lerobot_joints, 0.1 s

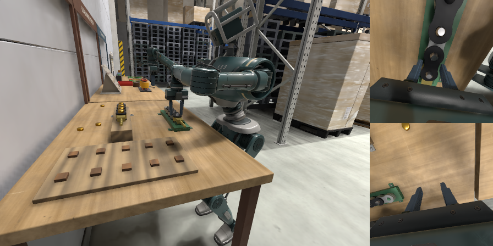R joints 129 94 -104 116 -81 112 35, 316 -444 163, 2 1 -100, -18 -98 -1, 46. L joints 90 11 -87 112 -89 93 3, 318 -31 62, 0 0 -100, -99 14 0, 44. Torso joints 327. Base. Camera 674 740 307, -44 -83 -33, -89 46 4
{"right_j1.pos": 128.9, "right_j2.pos": 93.6, "right_j3.pos": -103.9, "right_j4.pos": 115.6, "right_j5.pos": -81.0, "right_j6.pos": 112.0, "right_j7.pos": 34.6, "right_grip.pos": 42, "left_j1.pos": 90.4, "left_j2.pos": 10.7, "left_j3.pos": -87.0, "left_j4.pos": 112.3, "left_j5.pos": -88.7, "left_j6.pos": 92.6, "left_j7.pos": 3.5, "left_grip.pos": 40, "t1.pos": 327.3, "forward.pos": 0.0, "left.pos": 0.0, "turn_left.pos": 0.0}

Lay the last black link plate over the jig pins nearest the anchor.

{"right_j1.pos": 126.2, "right_j2.pos": 87.7, "right_j3.pos": -104.7, "right_j4.pos": 113.7, "right_j5.pos": -81.6, "right_j6.pos": 105.7, "right_j7.pos": 35.9, "right_grip.pos": 39, "left_j1.pos": 92.1, "left_j2.pos": 10.8, "left_j3.pos": -85.0, "left_j4.pos": 112.0, "left_j5.pos": -86.1, "left_j6.pos": 94.1, "left_j7.pos": 3.3, "left_grip.pos": 44, "t1.pos": 327.4, "forward.pos": -0.1, "left.pos": -0.1, "turn_left.pos": 0.0}
